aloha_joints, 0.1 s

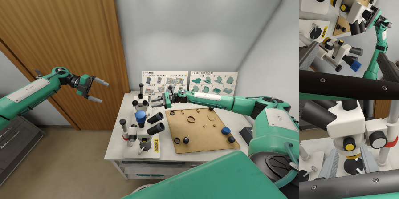R joints 62 63 -82 102 -30 31 -88, 600 -198 196, 30 89 -34, 95 -30 4, 41. L joints 81 37 -78 76 -41 77 -151, 646 95 326, -29 -81 -50, 9 -55 83, 110. Torso joints 714. Base. Camera 136 -26 691, 70 -22 -68, -30 -95 0
[1.417, 0.646, -1.363, 1.323, -0.715, 1.343, -2.641, 1.00, 1.087, 1.102, -1.438, 1.778, -0.531, 0.537, -1.534, 0.37, 0.714, 0.000, 0.000, 0.000]

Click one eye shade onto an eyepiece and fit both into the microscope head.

[1.417, 0.647, -1.363, 1.324, -0.715, 1.342, -2.641, 1.00, 1.089, 1.119, -1.439, 1.782, -0.534, 0.549, -1.531, 0.50, 0.714, 0.000, 0.000, 0.000]
